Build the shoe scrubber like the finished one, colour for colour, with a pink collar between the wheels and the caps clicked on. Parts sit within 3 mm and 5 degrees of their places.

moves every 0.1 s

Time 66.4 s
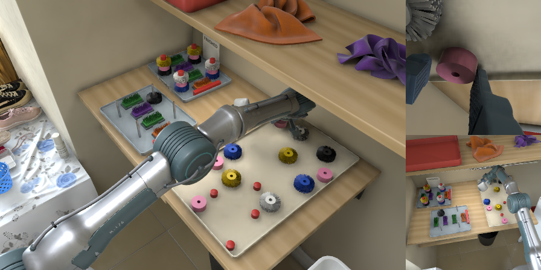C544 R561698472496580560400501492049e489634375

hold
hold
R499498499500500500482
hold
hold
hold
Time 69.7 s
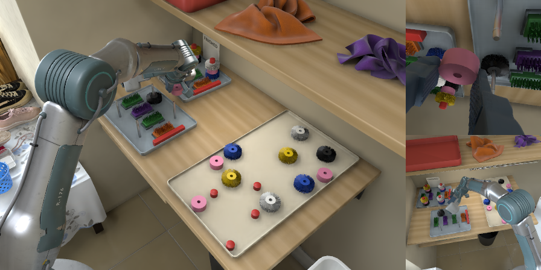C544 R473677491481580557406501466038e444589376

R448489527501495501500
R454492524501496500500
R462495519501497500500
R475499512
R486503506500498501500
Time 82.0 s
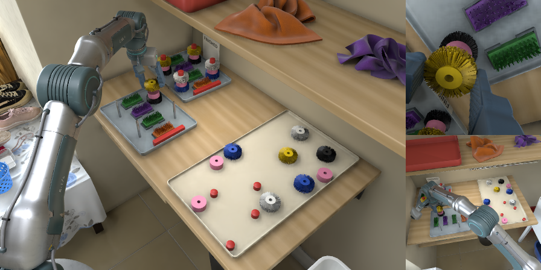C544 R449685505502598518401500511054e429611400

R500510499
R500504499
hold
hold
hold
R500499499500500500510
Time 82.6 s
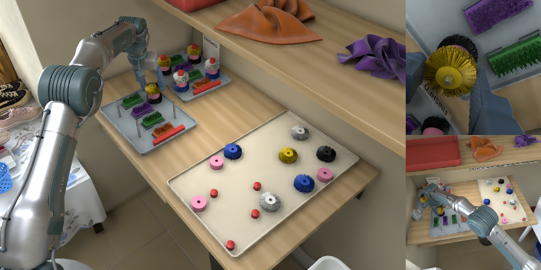C544 R449688505502598518401500511054e429612401

R500499499500500500508
hold
R499498498
hold
hold
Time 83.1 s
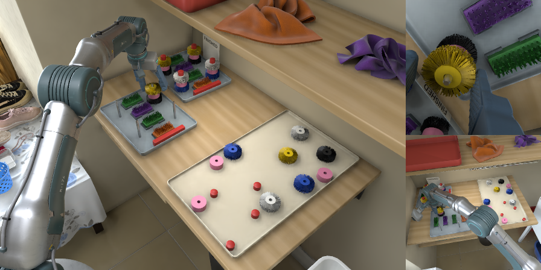C544 R449688505502598518401500511062e429612401

R499494499
R499485499
R501471495
R505456488
R512454475
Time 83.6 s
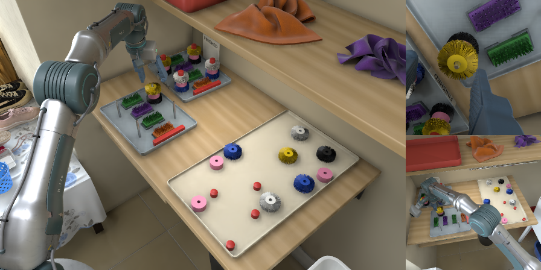C544 R449677503502598518401500511062e429608398

R519467459501501500500
R525485449501502500467
R528499445501502501500
R529509445501503501500
R529511445502504500500
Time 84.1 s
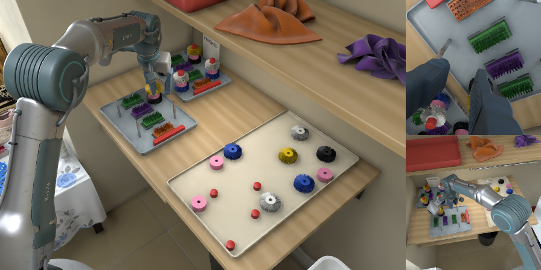C544 R464672475502598521401499515029e433586376

R528511444502504500500
R528510444502504500500
R528511445502504500500
R528511445502504501500
R528511445501504501500
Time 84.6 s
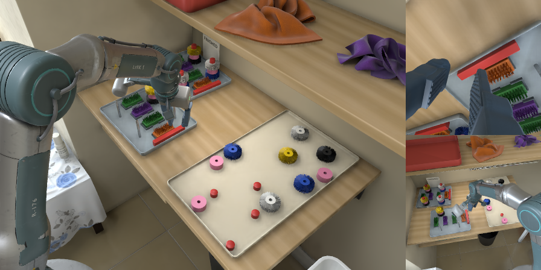C544 R479679446503596526402497522029e435574356

R529511445501505500500
R529511445502505500500
R528511445502504500500
R528511445502503500500
R528511446501504499500
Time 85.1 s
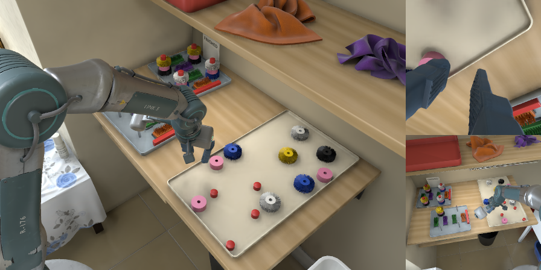C544 R494685416505595530404496528029e437570342

R527510450501504499500
R522509457
R517507467500501500500
R511504479500501500500
R505501488
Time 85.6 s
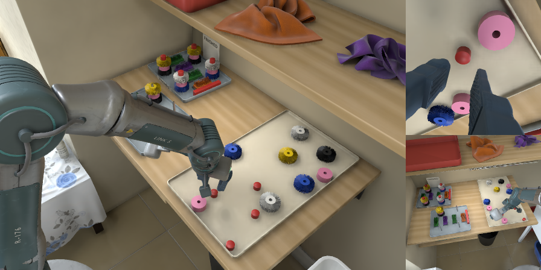C544 R504690398506595532405495532029e440569335

R501500495
hold
hold
hold
R501510504
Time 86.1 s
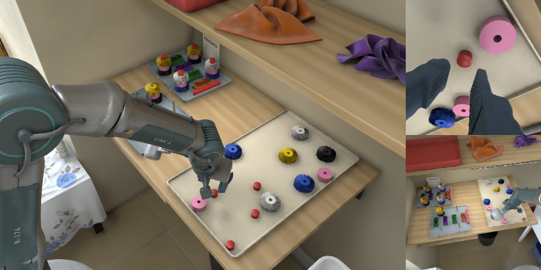C544 R504690397506595531405496532029e440569334

R502521507
R503521507
R502514504
R501508501
R500505501
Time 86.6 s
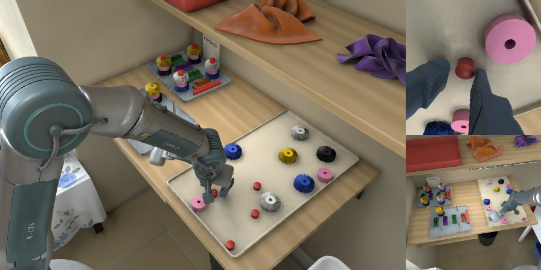C544 R505699400506595531405496532029e446572339

R500502501
R500501500
hold
hold
hold
R499499500500500500471
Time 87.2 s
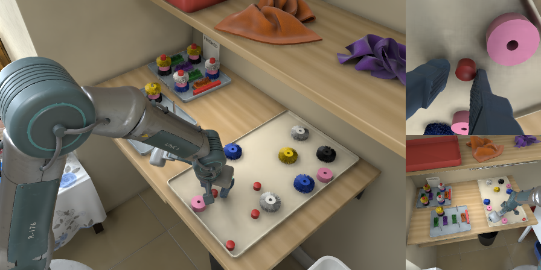C544 R506700400506595531405496532029e447572340

hold
hold
hold
hold
hold
R499489499
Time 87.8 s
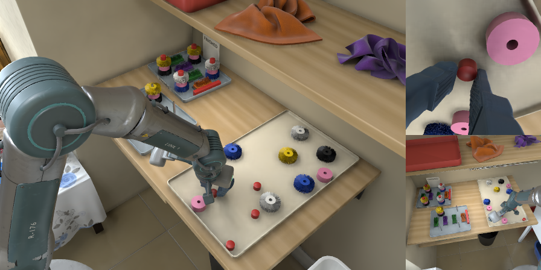C544 R505700401506595531405495532020e447572340

R498477501
R494462510
R488455523
R480462538
R474476550
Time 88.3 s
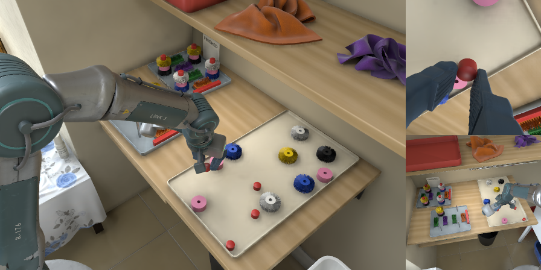C544 R501682410506595531405496532020e437569337

R471488557
R471494559501501501500
R470497559
R470498559
R470498558
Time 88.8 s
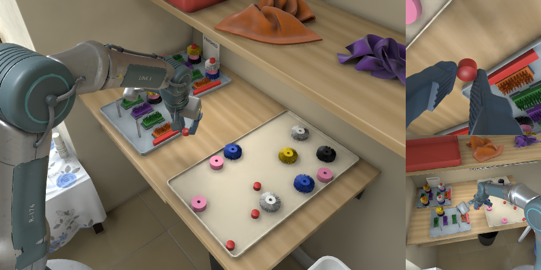C544 R484679445506595530406496533020e436573351

R470497558
R470497558502500501500
R470498558
R470498559
R471497559
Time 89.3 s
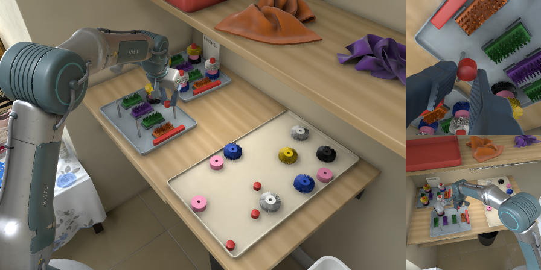C544 R468678477506595531406495534020e434582371

R471497558
R472497556
R474498550
R479498542501501501500
R485498529
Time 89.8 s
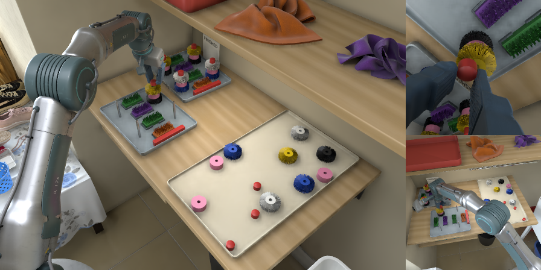C544 R455677504505595531406494534020e431599391

R491498517
R496497506502499500500
hold
hold
R500499499
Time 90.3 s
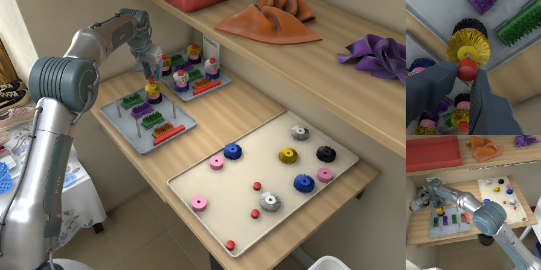C544 R454677507505595532406493534020e430603394

R500500499
R500503499501500501500
R500506498
R500508498501500501500
R500509499
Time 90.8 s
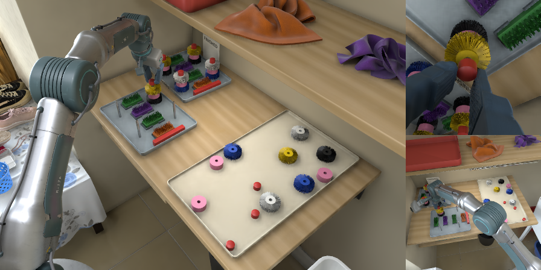C544 R454680507504594533406492534020e431603394

R500508499
R500507499
R500506500
R500508501
R500510501
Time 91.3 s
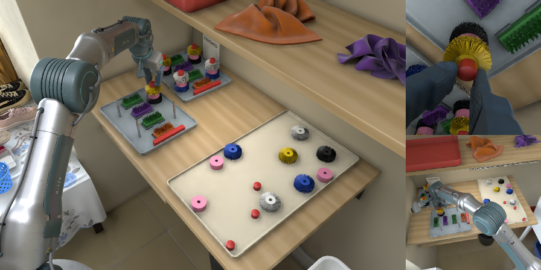C544 R454682507504594533406492534020e431604395

R500512501
R500513501
hold
hold
R500505501
R500498500500500500500
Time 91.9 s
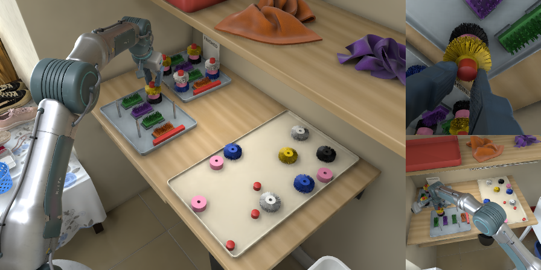C544 R454683507504594533406492534020e431604395

R500497499
hold
hold
R499496499501500499510
R499496500501500499508
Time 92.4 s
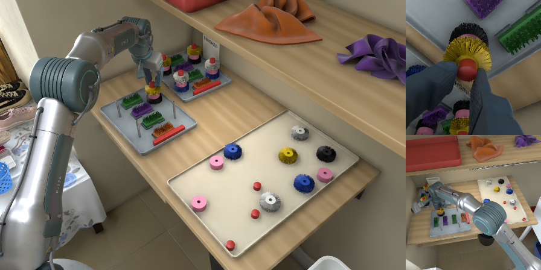C544 R454683507504594533406492534020e431603394

R499496500500500500500
R500498498
hold
R499498498
R499493499
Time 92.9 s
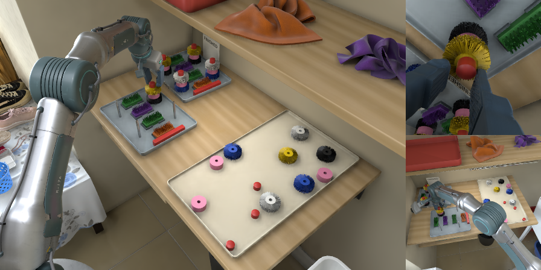C544 R454682507504594533406492534029e431603394

R499484499
R507476492
R521475479
R535483466501500499535
R544495459
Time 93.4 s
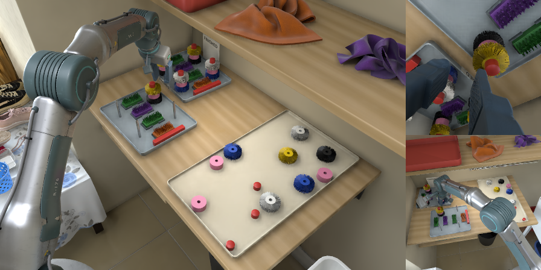C544 R462673500505594534406493534029e433596387

R547504456501500499500
R548507455
R548506455500501498500
R549506455500501498500
R548507455501501498500
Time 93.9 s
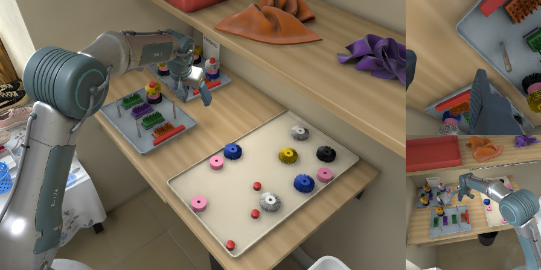C544 R487677476507593535406494534063e442586372

R549506455501501498500
R548506455500500498500
R548506455500500498500
R548507455501501498500
R548506455501501498500
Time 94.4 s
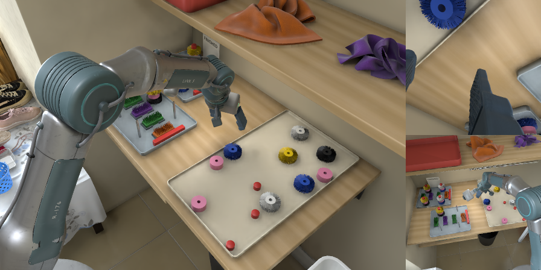C544 R514681452510592537406496534063e451582361

R549506455501501498500
R549506455501501498500
R548507455500501498500
R548506455500501498500
R548506456500501498500
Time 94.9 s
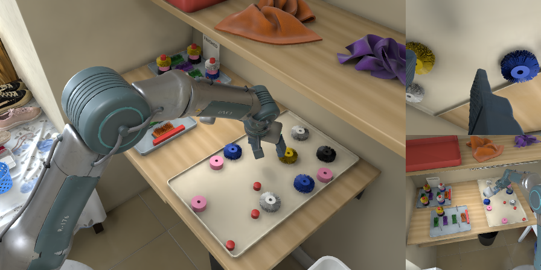C544 R540685427513591539406498535063e462584352

R548507456501501498500
R544506459
R538505463500500498500
R530503472
R519502482
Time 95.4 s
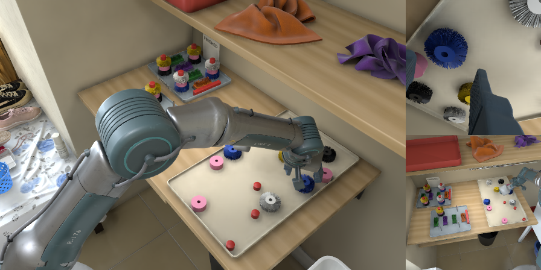C544 R562688407515590540406500535063e474589344

R509501491500501499500
R503500497
hold
R499498500
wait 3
R498499500
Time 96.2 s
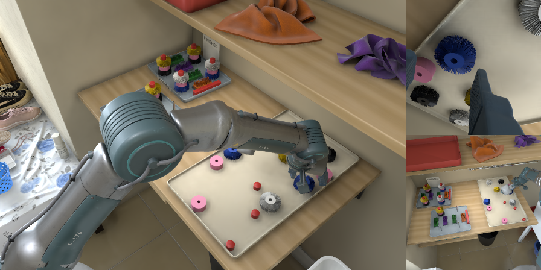C544 R565689404516590540407501536063e476590343

hold
R498498500
hold
hold
R501509505
R503518509
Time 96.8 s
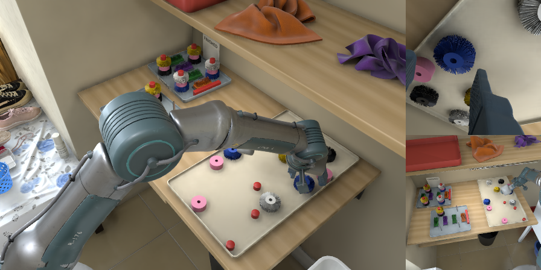C544 R565689405516590540407501536063e476591344

R503519509
R502513506
R501508504
R501506503
R500503501
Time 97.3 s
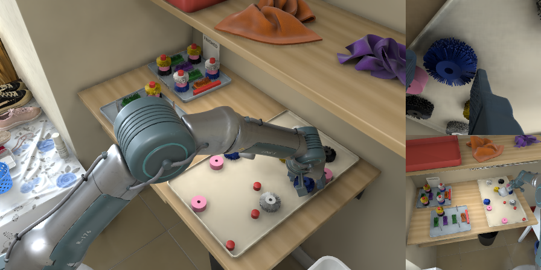C544 R567698408516590540407501536063e480595347

hold
hold
hold
R499499500500500500481
hold
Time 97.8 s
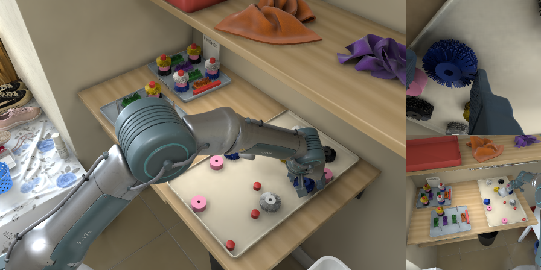C544 R567698408516590540407501536063e480595347

hold
R499498500
hold
hold
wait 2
R495492503
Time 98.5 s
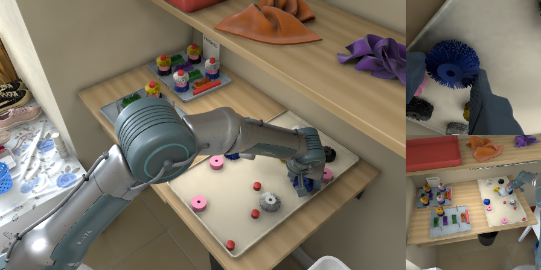C544 R567698409516590540407501536053e480595347

R489485508
R474481519
R460483530500501500500
R452484537500502500500
R450486538500503500500
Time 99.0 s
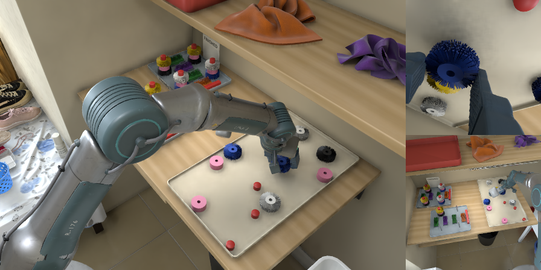C544 R549690423517590539408501538053e469588350

R450487538500503500500
R450487538500504501500
R450487537500504501500
R450488537500504500500
R450488538501504500500
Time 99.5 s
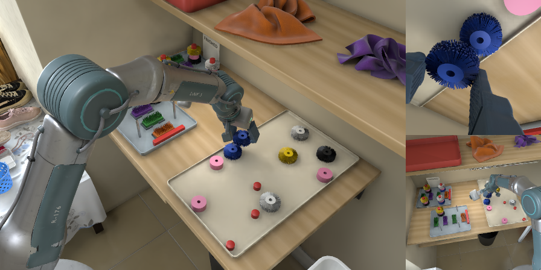C544 R523684444521590537411501546053e453581357

R451488538501504501500
R451487537501505501500
R451487537500505500500
R450487537500504500500
R450488537501504501500
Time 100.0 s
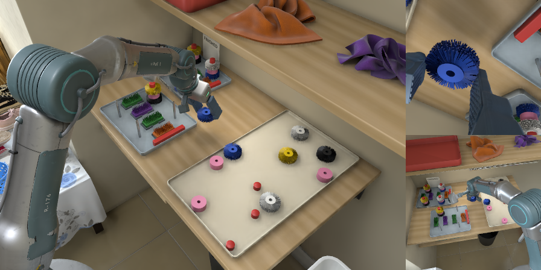C544 R496678465523590536415501553053e441580364

R451488537501504501500
R452489536501504500500
R458492532501503500500
R465496526501502501500
R477500517
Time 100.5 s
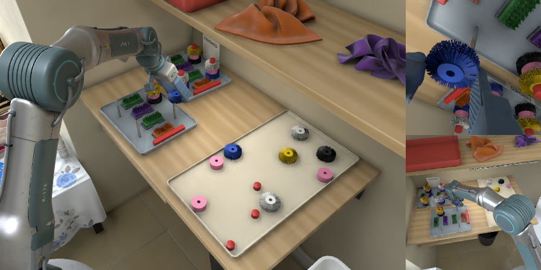C544 R474674483525590535419500559053e432584374

R487503508
R494502502500500500500
hold
R500499499
hold
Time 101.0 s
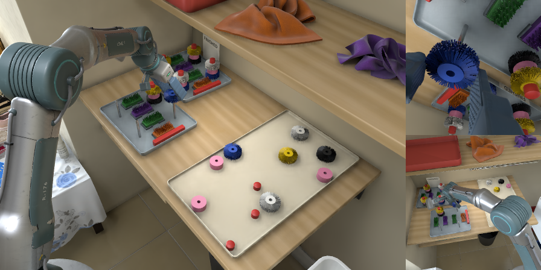C544 R472676485525590535419500559053e430585376

hold
hold
R500498498
R501498497
hold
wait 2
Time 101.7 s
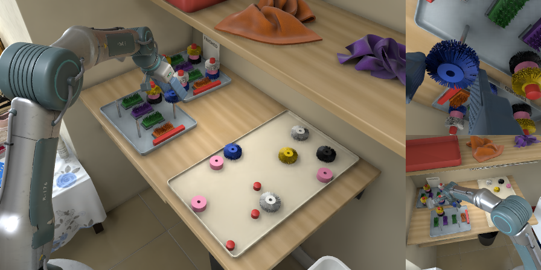C544 R472676484525590535419500559053e431585376

R500502498
R500507498
R500510498
R499510499
R499514499
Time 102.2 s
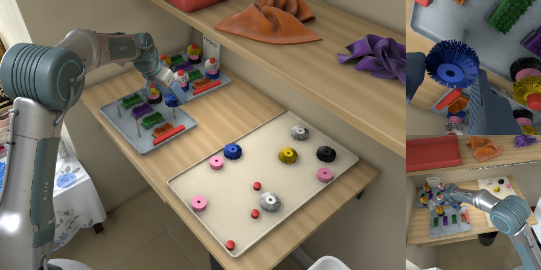C544 R472681484525590535419500559053e431586377

R500521498
R500526498
R500527499
R500523499
R500517499
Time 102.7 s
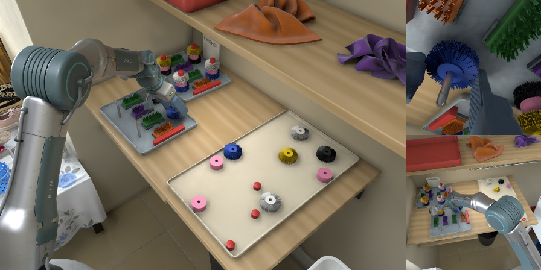C544 R472694484525591534419500559053e432590381

R500511498
R500507498
hold
hold
hold
R499498499500501500510
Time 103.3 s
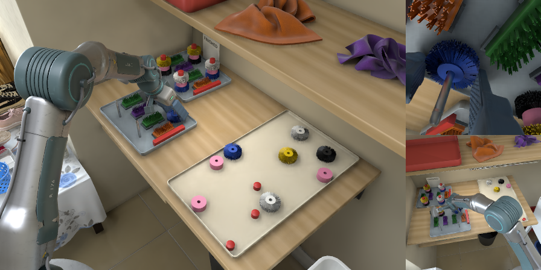C544 R472697484525590535419500559053e433591382

R499498499500501500508
R499498499500500500500
hold
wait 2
R499493499
R499483499
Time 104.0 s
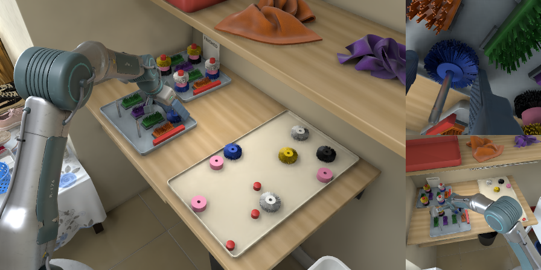C544 R472697484525591534419500559062e432591382

R500467498
R501450496
R503452482498496501500
R507471460495488503500
R514494444492478504487
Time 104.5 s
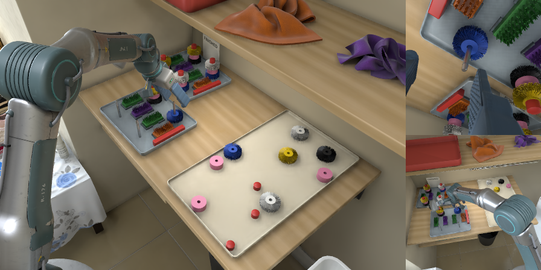C544 R473678479523591534417500555062e432582371

R519510440491470504500
R525518443490464503500
R533517448489461501500
R541514452488459500500
R549512457487459498500
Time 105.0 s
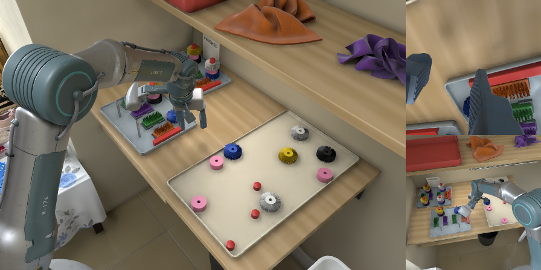C544 R488685447499598522401502488049e443579361

R555511460487461496500
R558510461486465494500
R559509461485471491500
R559508462484478489500
R561507464484485487500
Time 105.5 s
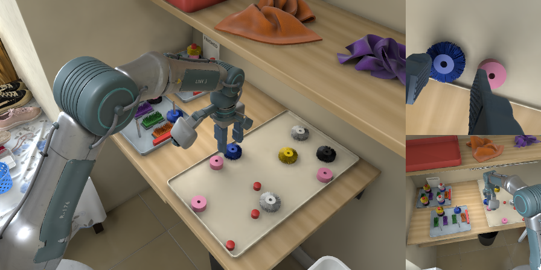C544 R518690427504600497425501434049e457587364

R564505468485491485500
R566503473485496484500
R567499478485500484500
R568497483486501484500
R569495487487501485500
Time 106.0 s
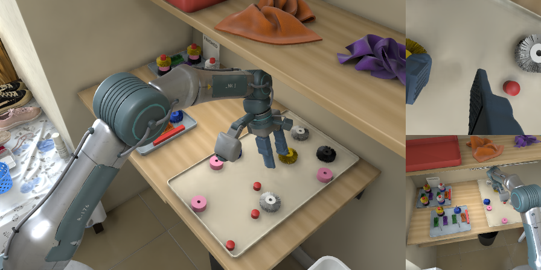C544 R553691413529592472430500428049e469600369

R565494491488500487500
R557494493491497489500
R544495494494496491500
R530495495496496494500
R517497498498497496500
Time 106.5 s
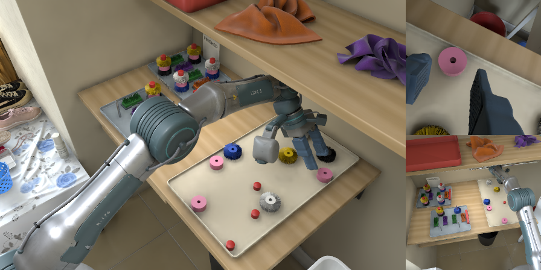C544 R580688409543581461433500426049e481617374

R507499500
hold
hold
hold
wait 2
R498499500
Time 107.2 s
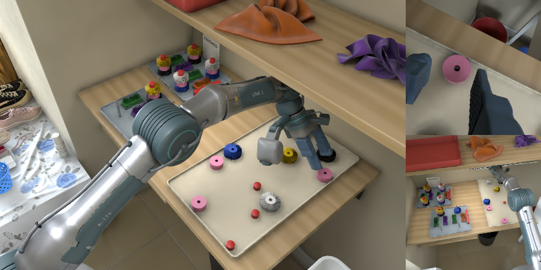C544 R582688409546580461434501425049e481618374

hold
hold
hold
R505509495500504500500
R510519490500507500500
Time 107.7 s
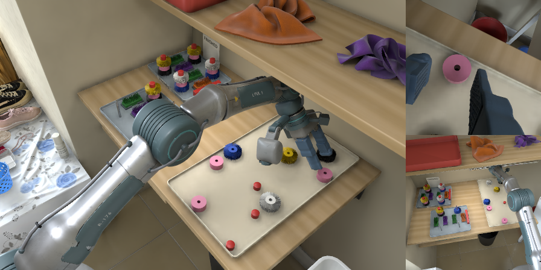C544 R582690409545580460433501426049e482619374

R511521489500506500500
R508514491
R505508494
R504506496
R502503498
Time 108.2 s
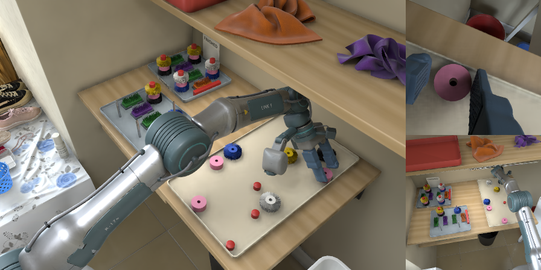C544 R587698405543580458429501430049e486627374

R500501498
hold
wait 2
R499499499500500500482
hold
hold
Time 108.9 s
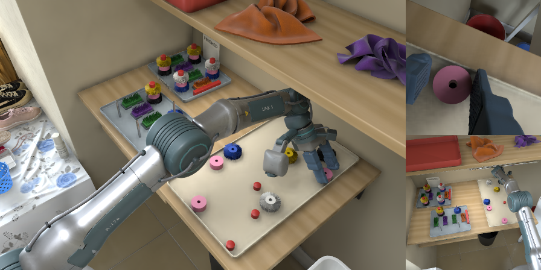C544 R587699405543580458429501430048e487627374

hold
hold
hold
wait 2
R497490501
R492482503
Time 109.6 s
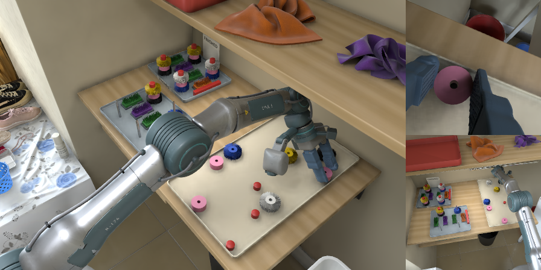C544 R587696406543580458429501430041e486627374

R477477512
R461478521500499500500
R451481527
R447487529500499500500
R446491530500498501500
